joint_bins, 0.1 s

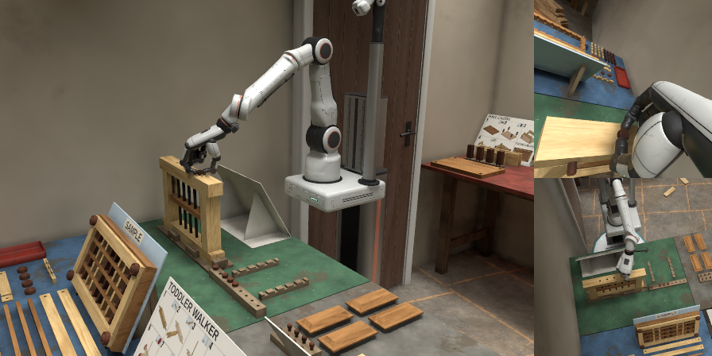R joints -5 2 121 139 -36 -98, 622 -23 1083, 7 -6 -100, 87 -49 9, 5, tips 25 47 153, 26 83 156, 9 63 89, -14 60 80, -31 59 73. Torso joints 577. Base. Camera 1351 1583 1595, -52 -81 -29, -84 54 0

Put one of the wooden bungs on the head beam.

128 128 128 128 128 128 0 128 128 128 128 128 128 128 128 128 128 128 128 128 128 128 128 128 128 128
